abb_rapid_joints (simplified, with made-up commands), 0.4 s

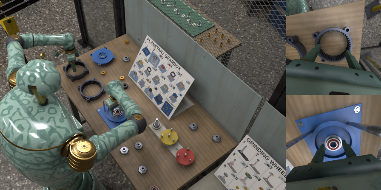R joints 76 2 -95 78 101 -96 23, 435 48 35, 0 0 -100, -100 9 0, 55. L joints 84 74 -99 91 110 -83 13, 435 480 72, -1 0 -100, 48 88 0, 80. Torso joints 351. Base. Camera -122 -803 1511, 40 45 -80, 75 -66 0
T_ROB_R: MoveAbsJ [76.3,1.9,-95.4,78.1,100.6,-96.4,23.1], v10, fine, tool0;
T_ROB_R: g_MoveTo 54.9;
T_ROB_L: MoveAbsJ [84.4,73.9,-99.0,90.5,110.3,-83.0,13.0], v10, fine, tool0;
T_ROB_L: g_MoveTo 80.0;
Set_torso [351.2];
Set_base [0.0,0.0,0.0];

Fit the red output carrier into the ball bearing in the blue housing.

T_ROB_R: MoveAbsJ [83.7,5.6,-93.5,85.7,109.5,-102.0,28.0], v200, fine, tool0;
T_ROB_R: g_MoveTo 25.9;
